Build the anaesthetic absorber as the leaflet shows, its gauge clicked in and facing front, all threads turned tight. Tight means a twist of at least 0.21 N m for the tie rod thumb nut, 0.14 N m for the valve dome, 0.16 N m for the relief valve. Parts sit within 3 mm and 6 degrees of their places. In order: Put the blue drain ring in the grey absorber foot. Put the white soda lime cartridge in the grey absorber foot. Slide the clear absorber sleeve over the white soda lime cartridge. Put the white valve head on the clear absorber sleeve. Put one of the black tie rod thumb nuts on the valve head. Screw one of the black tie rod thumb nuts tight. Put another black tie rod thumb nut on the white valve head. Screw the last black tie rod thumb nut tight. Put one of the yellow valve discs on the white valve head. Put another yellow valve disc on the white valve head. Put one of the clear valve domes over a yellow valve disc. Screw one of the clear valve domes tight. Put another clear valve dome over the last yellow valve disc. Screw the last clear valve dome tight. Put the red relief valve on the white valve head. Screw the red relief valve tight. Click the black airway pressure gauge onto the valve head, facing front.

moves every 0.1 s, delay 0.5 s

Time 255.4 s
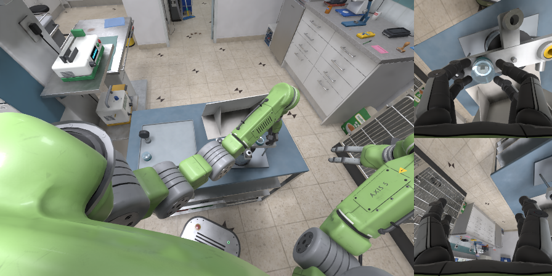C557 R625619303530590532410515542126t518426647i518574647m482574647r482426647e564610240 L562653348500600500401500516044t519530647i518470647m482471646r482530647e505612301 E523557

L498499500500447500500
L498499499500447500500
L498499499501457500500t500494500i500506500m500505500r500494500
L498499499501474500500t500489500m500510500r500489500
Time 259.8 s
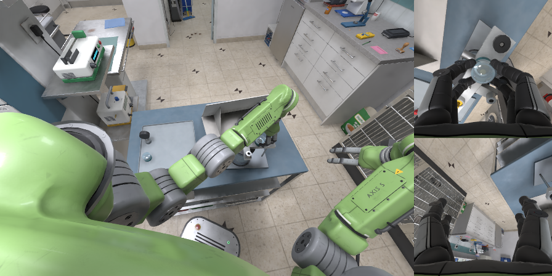C557 R625620303530590532410515542126t518426647i518574647m482574647r482426647e564612240 L562655348500600500551500414026t519521646i518479646m482480646r482520646e502599299 E523557

L498500499500444500500r500509500
L498500500500443500500i500496501r500506501
L499499500500444500500r500502500
L499500499500444500500t499501500
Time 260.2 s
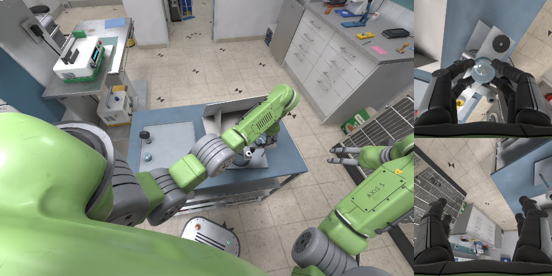C557 R625620303530590532410515542126t518426647i518574647m482574647r482426647e564612240 L562654348500600500559500419030t519523646i518477646m482477646r482522646e503599299 E523557

L499500499500444500500
L498499499500444500500
L498498499500444500500
L498499499500444500500
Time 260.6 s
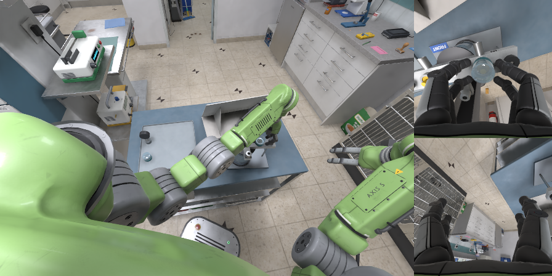C557 R625620303530590532410515542126t518426647i518574647m482574647r482426647e564612240 L562654349500600500599500486043t519529646i518470647m482471646r482530647e503602299 E523557

L498500499500443500500
L499500499500443500500
L499499500500444500500
L499499499500444500500
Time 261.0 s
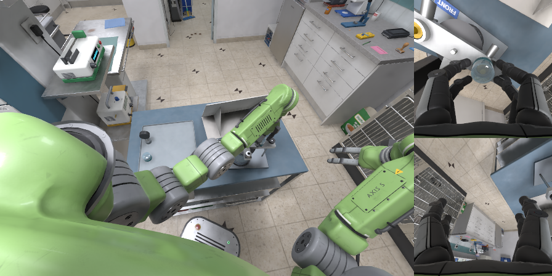C557 R625620303530590532410515542126t518426647i518574647m482574647r482426647e564612240 L562654349500600500578500562044t518530646i518471647m482471646r482530646e503606300 E523557

L498499500500444500500
L498499499500455500500t500495500i500506499m500505500r500495500
L498499499500473500500t500489500m500510500r500489500
L499499499500489500500
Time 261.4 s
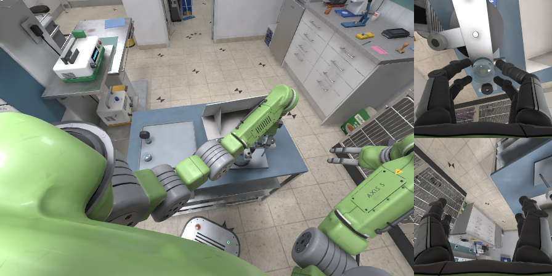C557 R625620303530590532410515542126t518426647i518574647m482574647r482426647e564612240 L562654348500600500508500600044t518530646i518471647m482471646r482530646e504609300 E523557

Lt500495500i500505500m500504500r500495500
Lt500501500m500499500r500501500
Lt500501500i500504501
Lt500495499i500503499m500505499r500494499
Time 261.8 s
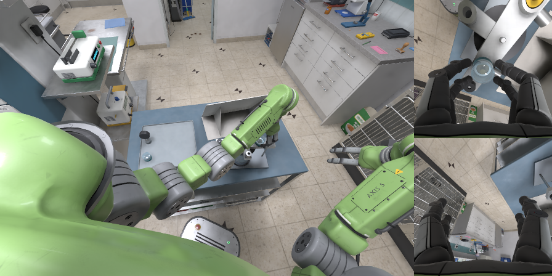C557 R625620303530590532410515542126t518426647i518574647m482574647r482426647e564612240 L562654348500600500441500581039t518527647i518473647m482473646r482527646e504612301 E523557

Lt500490497i500509497m500512497r500487496
Lt500491497i500507497m500510497r500489497
Lt500492497i500509497m500510497r500489497
L499499498t500492498i500510497m500511497r500489497
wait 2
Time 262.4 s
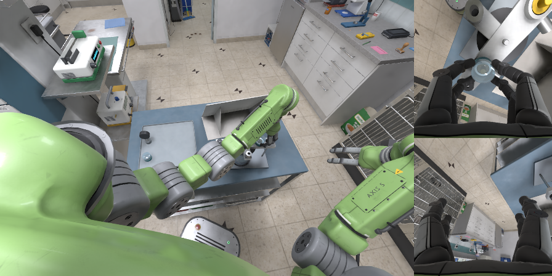C557 R625620303530590532410515542126t518426647i518574647m482574647r482426647e564612240 L562654348500600500437500578028t518522647i518478647m482478646r482523647e504612301 E523557

Lt500490496i500511496m500512496r500487495
L499499499500502500500t500487495i500515495m500516494r500483494
L499499499500515500500t500484493i500520492m500521491r500478491
L499499499500529500500m500522491r500478491
L499499499500537500500i500520492
L499499498500538500500t499485494m500521492
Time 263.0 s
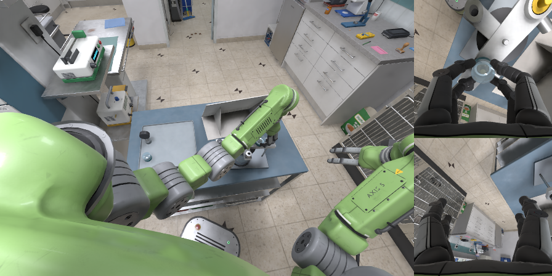C557 R625620303530590532410515542126t518426647i518574647m482574647r482426647e565612240 L562654348500600500437500578025t519520647i518479646m482480646r482521647e504612300 E523557

L499499499500539500500
L499499499500537500500
L499498499500530499500
L499498499500523500500
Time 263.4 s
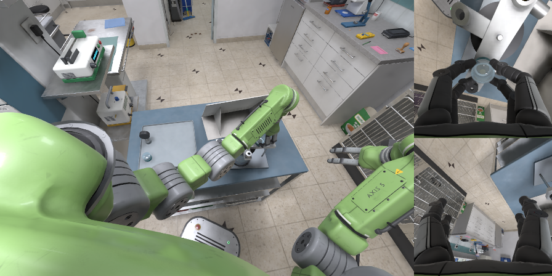C557 R625620303530590532410515542126t518426647i518574647m482574647r482426647e564612240 L562654348500600500461500592023t519519646i518480646m482481646r482519646e504611300 E523557

L499499499500520500500
L499499499500519500500
L498498499500518500500
L498498499500518500500
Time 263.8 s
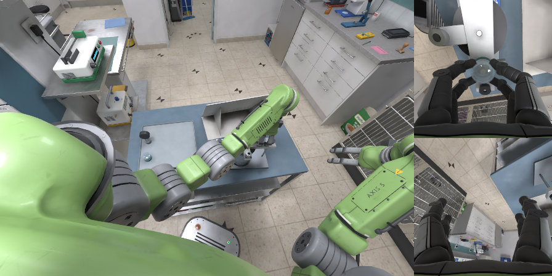C557 R625620303530590532410515542126t518426647i518574647m482574647r482426647e565612240 L562655348500600500514500599023t519519646i518480646m482481646r482519646e504609300 E523557

L499499499500519500500
L499498499500519500500
L498498499500519499500i501521492m501520492r501479492
L498498499500518499500
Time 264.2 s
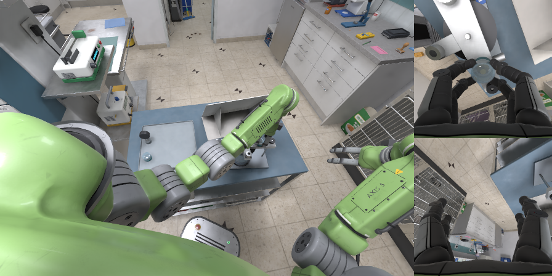C557 R625620303530590532410515542126t518426647i518574647m482574647r482426647e565612240 L562655348500600500542500591023t519519646i518480646m482481646r482519646e504608300 E523557

L499498499500514500500
L499498499500510500500i501521491m501519492r501479491
L498499499500498500500i501521491m501519492r501479491
Lt496487495i501522491m502518493r502479492
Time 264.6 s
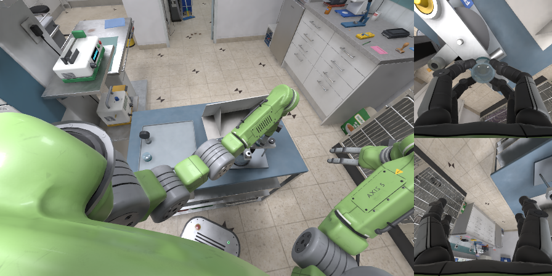C557 R625620303530590532410515542126t518426647i518574647m482574647r482426647e564612240 L562655348499600500564500577023t520518646i518480646m482481646r482519646e504607300 E523557

Li502521492m502518493r502479492
Li502521492m502518493r502480492
Li502521491m502519492r502480492
Lt498490497i501515495m501513495r501485495
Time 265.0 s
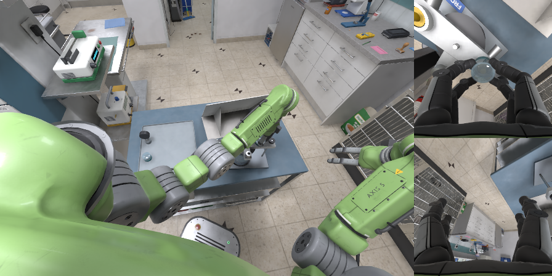C557 R625620303530590532410515542126t518426647i518574647m482574647r482426647e564612240 L562655348500600500575500566022t521517646i518479646m482483645r482519646e503607300 E523557

Lt499497499i500505499m500504499r500496499
Lt500501500i500499500m500499500r500501500
Lt500501500i500499500m500499500r500501500
Lt499502500i500498500m500498500r500501500
Lt499502500i500498500m500498500r500502500
Lt499507500i500494500m500493500r500506500
Lt498511500i500490500m500488500r500511500
Lt498511500i500492500m500488500r500509500
Lt499505500i500497500m500494500r500505500
hold
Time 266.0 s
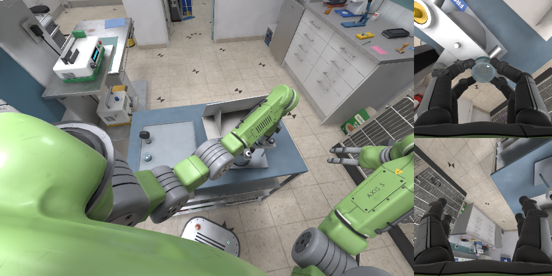C557 R625620303530590532410515542126t518426647i518574647m482574647r482426647e564612240 L562654348500600500572500569027t521520646i518478646m482480646r482521646e503607300 E523557

Lt500499500
Lt500499500
hold
hold
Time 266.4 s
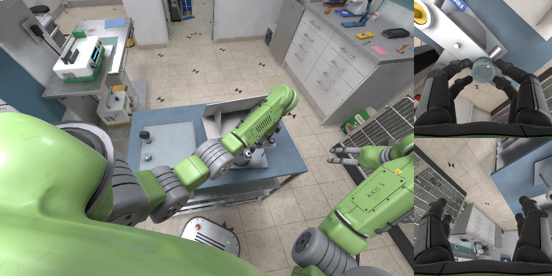C557 R625620303530590532410515542126t518426647i518574647m482574647r482426647e564612240 L562655348500600500572500569046t519531647i518469646m482470646r482530647e504607300 E523557

L498485499
L497471500500499499500
L491465501500495499500
L482469501500491500500
L467476503500487500500e481486498
L452485506500483501500e470487494
L441496508499478501500e464494491
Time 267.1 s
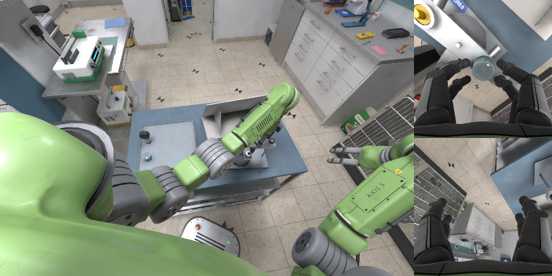C557 R625620303530590532410515542126t518426647i518574647m482574647r482426647e564612240 L562650348500600500572500569046t519531647i518469646m482468646r482531646e504606300 E523557

L436505508499474501500e462500489
L436512508499472501500e464508488
L437516508500471501500e467513489
L438519508500469501500
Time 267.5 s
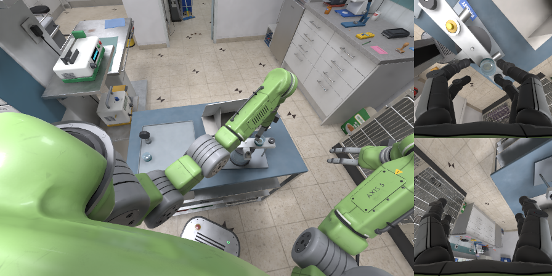C557 R625621303530590532410515542126t518426647i518574647m482574647r482426647e564613240 L552640350501600500561499579046t519531647i518469646m482468646r482531646e499601299 E523557

L439521508499467501500
L439522508499465501500
L439522507500465501500
L439522506500465501500
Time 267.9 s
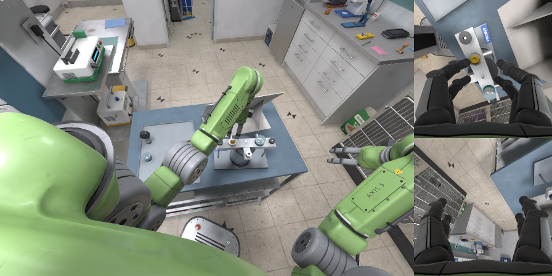C557 R625620303530590532410515542126t518426647i518574647m482574647r482426647e565612240 L528642353501600500529500596046t519531647i518469646m482468646r482531646e484601295 E523557

L440522505500464500500
L440522504500464500500
L440523503500465501500
L440522502500466501500
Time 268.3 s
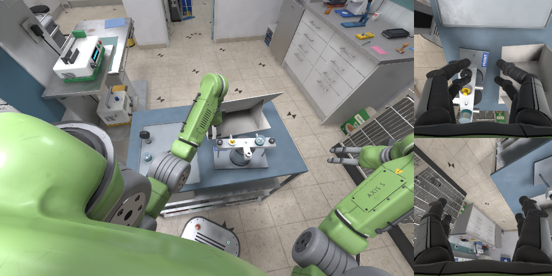C557 R625620303530590532410515542126t518426647i518574647m482574647r482426647e565612240 L502650357501600500481500598046t519531647i518469646m482468646r482531646e472608290 E523557

L440521500500467501500
L440521498500468501500
L441522495500469501500
L441521491500471501500
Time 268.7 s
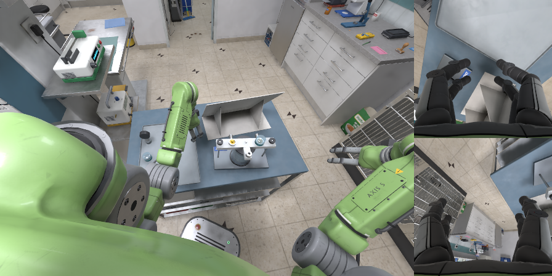C557 R625620303530590532410515542126t518426647i518574647m482574647r482426647e565612240 L477659359502600500435501576046t519531647i518469646m482468646r482531646e464617287 E523557

L442521487500473501500
L444521483500476501500
L448521482500480501500
L456521483500484501500
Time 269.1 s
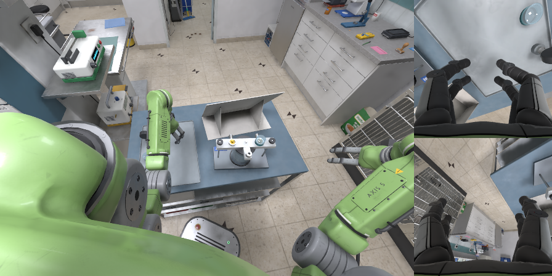C557 R625620303530590532410515542126t518426647i518574647m482574647r482426647e565612240 L452669359501600500407501537046t519531647i518469646m482468646r482531646e457623285 E523557

L465520486500488501500
L477518491500493501500
L487515495
L495509497
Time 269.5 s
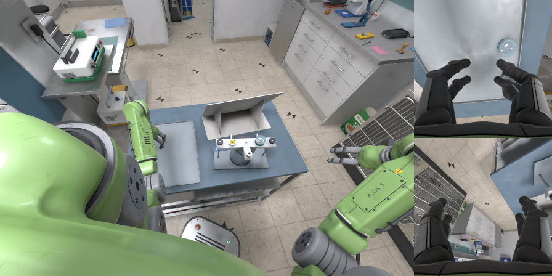C557 R625620303530590532410515542126t518426647i518574647m482574647r482426647e565612240 L428678354501600500400501500046t519531647i518469646m482468646r482531646e452628282 E523557

L498502498
hold
hold
hold
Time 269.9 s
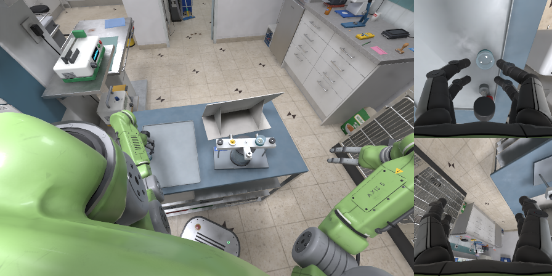C557 R625620304530590532410515542126t518426647i518574647m482574647r482426647e565612240 L415686349501600500401501484046t519531647i518469646m482468646r482531646e450631281 E523557

hold
L501500499
L502500499
hold
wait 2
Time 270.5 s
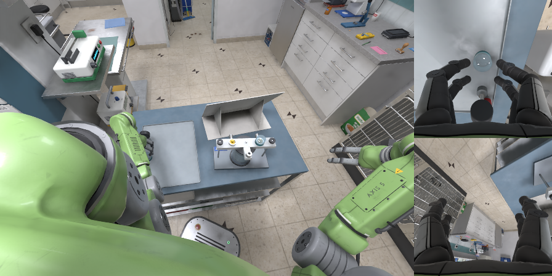C557 R625620304530590532410515542126t518426647i518574647m482574647r482426647e565612240 L414688349500600500401500485046t519531647i518469646m482468646r482531646e449632281 E523557

hold
hold
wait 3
L500506497
L500513496
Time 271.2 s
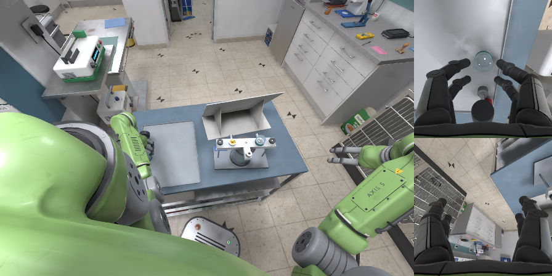C557 R625620304530590532410515542126t518426647i518574647m482574647r482426647e565612240 L415688349500600500401500485046t519531647i518469646m482468646r482531646e449632280 E523557

L500516496
L499514498
L500512499
L500509499
L500507499
L500504499
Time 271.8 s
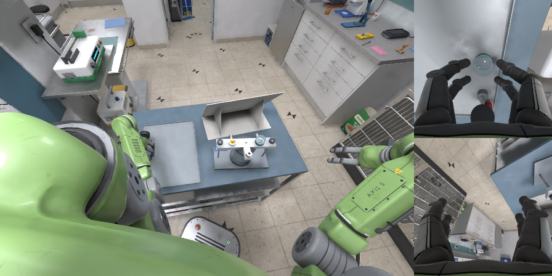C557 R625620304530590532410515542126t518426647i518574647m482574647r482426647e565612240 L415691348501600500401501485046t519531647i518469646m482468646r482531646e450633280 E523557

hold
hold
Lt500497500i500502500m500502500r500497500
Lt500492500i500508500m500508500r500492500
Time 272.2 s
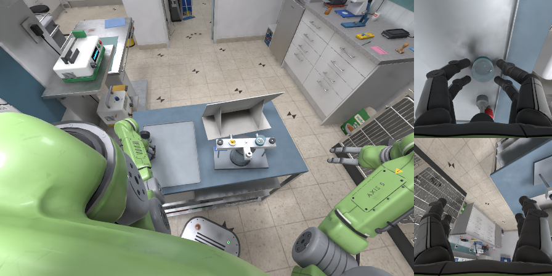C557 R625620304530590532410515542126t518426647i518574647m482574647r482426647e565612240 L415696348501600500401501485046t519531647i518469646m482468646r482531646e450634279 E523557

Lt500488500i500511500m500511500r500488500
Lt500499500i500503500m500504500r500497500
Lt500495499i500506499m500506499r500493499
Lt500491497i500513496m500512497r500487496
Lt500484495i500520493m500520494r500479493
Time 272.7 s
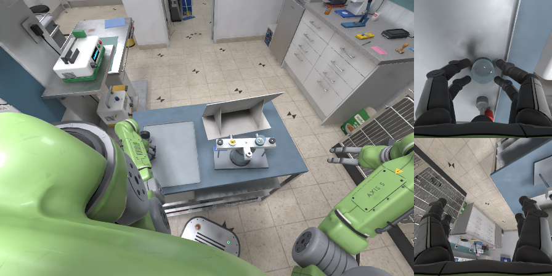C557 R625620304530590532410515542126t518426647i518574647m482574647r482426647e565612240 L415697348501600500401501485044t519530647i518470646m482469646r482530647e450634279 E523557

Lt500488496i500519493m500518494r500481493
hold
Lm500516494
hold
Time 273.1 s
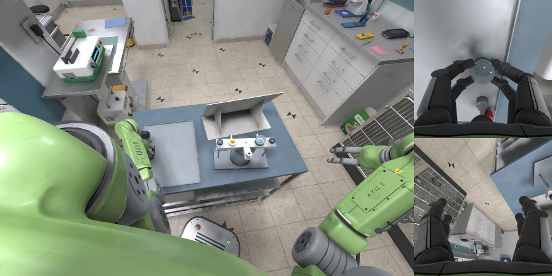C557 R625620304530590532410515542126t518426647i518574647m482574647r482426647e565612240 L415697348500600500401501485028t519522646i518478646m482477646r482522646e450634279 E523557

hold
L508490502500498500500
L519479507500496500500
L532472513500493500500
L543470517500490500500
L550470521500486500500
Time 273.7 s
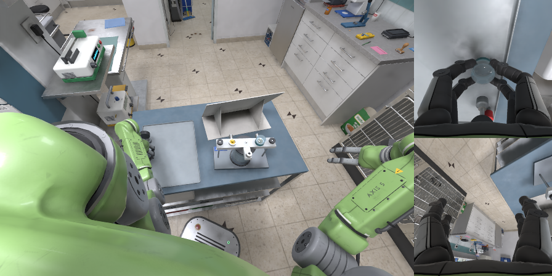C557 R625620304530590532410515542126t518426647i518574647m482574647r482426647e565612240 L415697348500600500401500485023t519519646i518480646m482480645r482520646e450634279 E523557

L553471522500483500500
L554472522500481499500
L556472521500480499500
L557472517500479499500
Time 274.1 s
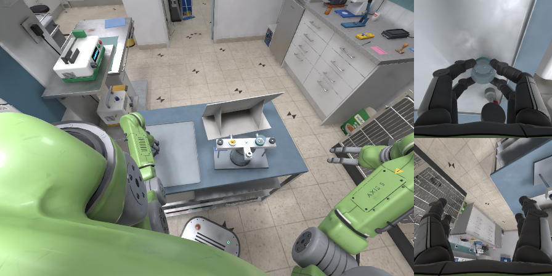C557 R625620304530590532410515542126t518426647i518574647m482574647r482426647e565612240 L424689352500600500403500477023t519519646i518480646m482480645r482520646e452633280 E523557

L557471512500478499500
L558470506500478499500
L558470502500477499500e518482511
L559471496500477499500e518476506
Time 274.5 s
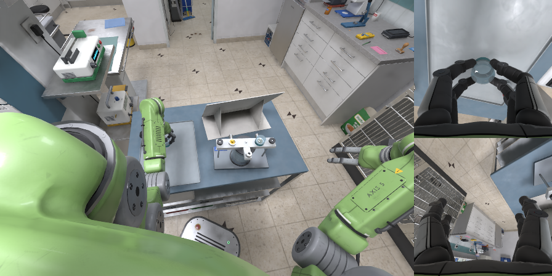C557 R625620304530590532410515542126t518426647i518574647m482574647r482426647e565612240 L447677361499600500411500454023t519519646i518480646m482480645r482520646e455630285 E523557

L558471490500478499500e518474502
L556472484500478499500e518474498
L555472481500479499500e518473496
L555474478500480499500e518474495
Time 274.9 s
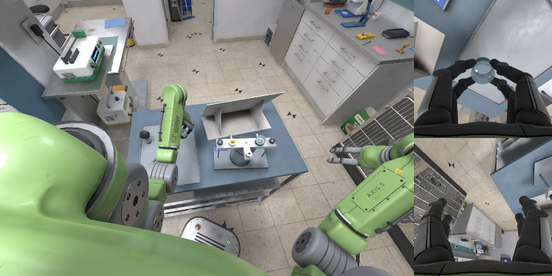C557 R625620303530590532410515542126t518426647i518574647m482574647r482426647e565612240 L471665366499600500430500428023t519519646i518480646m482480645r482520646e461626292 E523557

L554476476500482499500e518475495
L552480476500484499500e518481497
L547487478500487499500e519491500
L539498482500491500500e517499500
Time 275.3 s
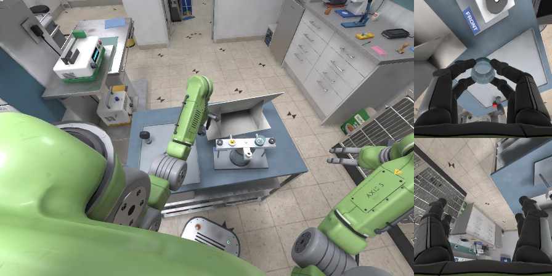C557 R625620303530590532410515542126t518426647i518574647m482574647r482426647e565613240 L495653362500600500457500410023t519519646i518480646m482480645r482520646e469616293 E523557

Re501499501 L529507486500494500500e513507501
L517512491500496499500
L507514495
L500509498
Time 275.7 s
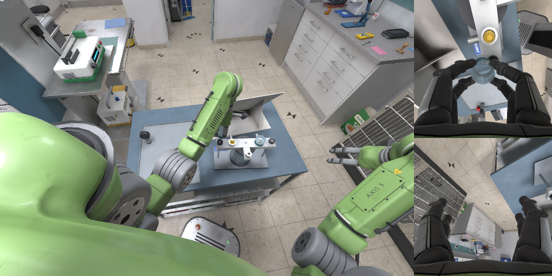C557 R625620303530590532410515542126t518426647i518574647m482574647r482426647e565613240 L518644352500600500481500402023t519519646i518480646m482480645r482520646e476606291 E523557

hold
hold
hold
hold
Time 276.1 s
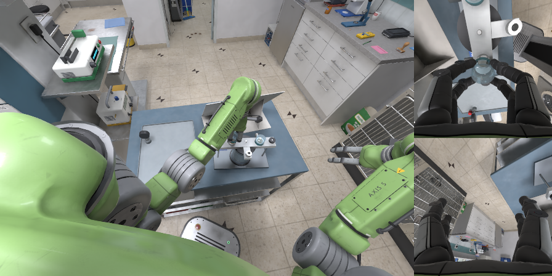C557 R625619303530590532410515542126t518426647i518574647m482574647r482426647e564611240 L529646347499600500489500401023t519519646i518480646m482480645r482520646e482607291 E523557

hold
L499499500
hold
hold
L498500499
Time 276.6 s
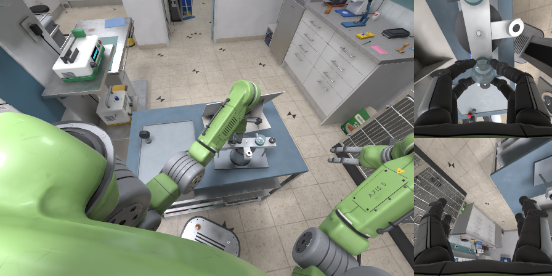C557 R625619303530590532410515542126t518426647i518574647m482574647r482426647e565611240 L529648347500600500489500401023t519519646i518480646m482480645r482520646e482609291 E523557

hold
hold
hold
hold
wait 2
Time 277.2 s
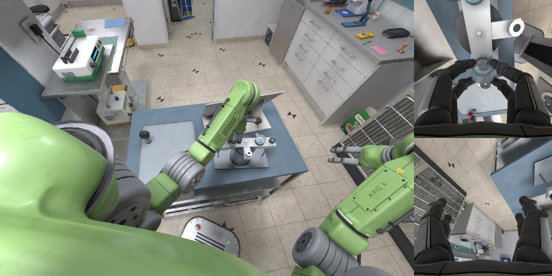C557 R625619303530590532410515542126t518426647i518574647m482574647r482426647e565611240 L529648347500600500489500401023t519519646i518480646m482480645r482520646e482609291 E523557

Lt499489496i501517494m501516494r501482493
hold
L499501499
L499503499
L500504499
L499504500
L499504499
L499504499499500500500
L499504499
L499504499
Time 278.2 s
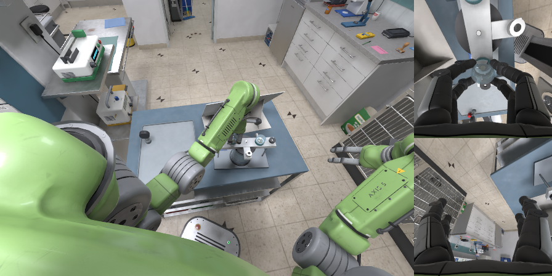C557 R625619303530590532410515542126t518426647i518574647m482574647r482426647e565611240 L529649347500600500489500401023t519519646i518480646m482480645r482520646e482610291 E523557

L499505499
L499504499
L499502500
L499501499
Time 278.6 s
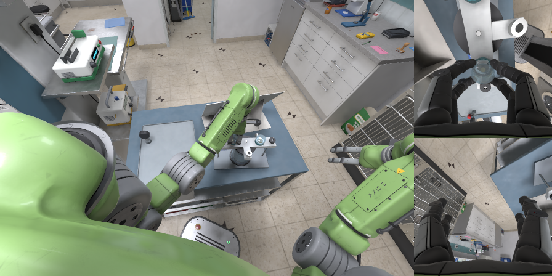C557 R625619303530590532410515542126t518426647i518574647m482574647r482426647e565611240 L529651347500600499489499401023t519519646i518480646m482480645r482520646e482611291 E523557

hold
hold
L499502499
hold
